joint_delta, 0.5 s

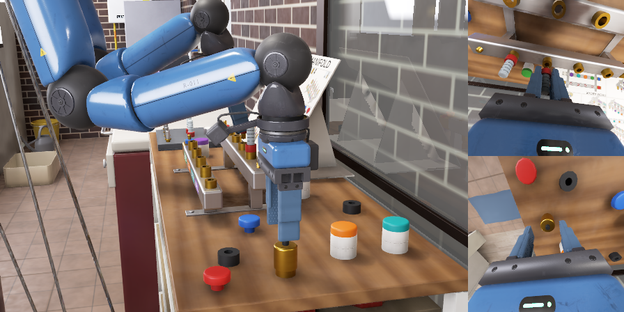R joints 30 10 96 0 -107 -30, 439 -425 979, 0 0 -100, 1 100 0, 52. L joints -38 12 105 -9 -105 35, 460 -38 1046, 26 0 -97, 0 100 0, 20. Torso joints 834. Base. Camera 245 -1114 1261, 17 95 -25, 98 -19 -2

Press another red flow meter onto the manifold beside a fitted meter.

L500493491500516502480 B500500500
